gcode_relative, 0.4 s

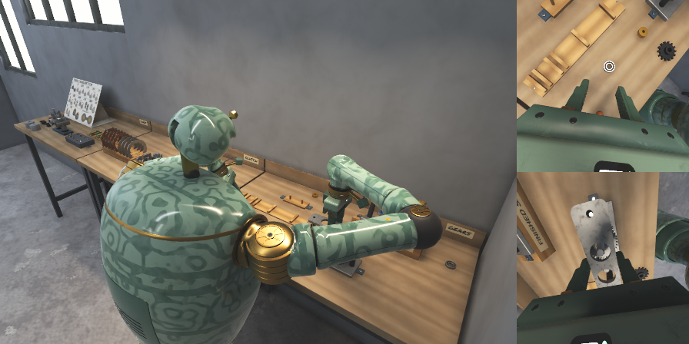R 451 -217 993, 1 0 -100, -100 -1 -1, 47. L 421 174 951, 24 -43 -87, -86 -50 1, 50. Base. Camera -324 -532 1648, 68 55 -49, 62 -78 -2

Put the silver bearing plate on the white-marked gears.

T1 G91 G1 X-0.5 Y0.3 Z-22.3 A0.0 B0.0 C0.0 S62.2
